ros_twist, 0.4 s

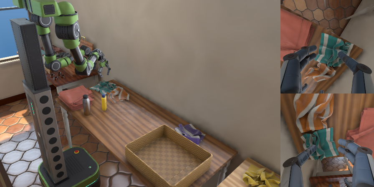R 536 127 1004, 0 0 -100, -100 0 0, 56, tips 0 -37 146, 12 36 146, -12 35 147. L 506 307 1004, 0 0 -100, 93 38 0, 56, tips 0 37 145, 12 -35 147, -12 -36 146. Base. Camera -528 -1628 1920, 57 66 -48, 76 -65 1

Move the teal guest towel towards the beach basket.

right_twist: {linear: {x: 0.001, y: 0.000, z: -0.097}, angular: {x: 0.00, y: 0.00, z: 0.00}}
right_gripper: {position: 0.056}
right_thumb: {thumb_x: 0.000, thumb_y: 0.000, thumb_z: 0.000}
right_index: {index_x: 0.000, index_y: 0.000, index_z: 0.000}
right_middle: {middle_x: 0.000, middle_y: 0.000, middle_z: 0.000}
left_twist: {linear: {x: -0.001, y: 0.001, z: -0.098}, angular: {x: 0.00, y: 0.00, z: 0.00}}
left_gripper: {position: 0.056}
left_thumb: {thumb_x: 0.000, thumb_y: 0.000, thumb_z: 0.000}
left_index: {index_x: 0.000, index_y: 0.000, index_z: 0.000}
left_middle: {middle_x: 0.000, middle_y: 0.000, middle_z: 0.000}
cmd_vel: {linear: {x: 0.000, y: 0.000}, angular: {z: 0.000}}
